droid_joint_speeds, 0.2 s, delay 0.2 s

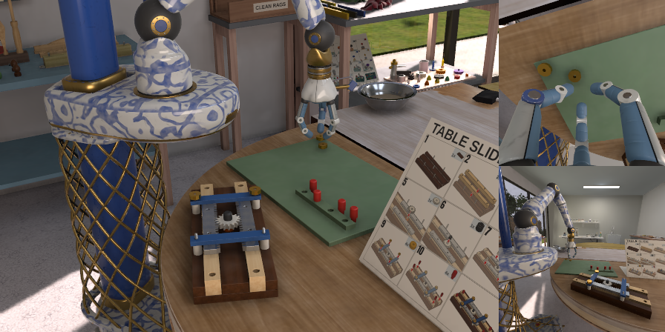R joints -42 41 -18 120 29 24 81, 407 175 827, 0 -1 -100, 17 -98 0, 31, tips 0 -23 146, 21 12 147, -21 11 146. Torso joints 569. Base. Camera 937 -1207 1426, -43 80 -42, 89 45 -4

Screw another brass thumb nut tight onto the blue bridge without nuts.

[-0.04, 0.04, -0.02, -0.05, -0.03, 0.04, 0.01, 0.78, 0.000, 0.000, 0.000, 0.000, 0.000, 0.000, 0.000, 0.000, 0.000, 0.000, 0.000, 0.000, 0.00]
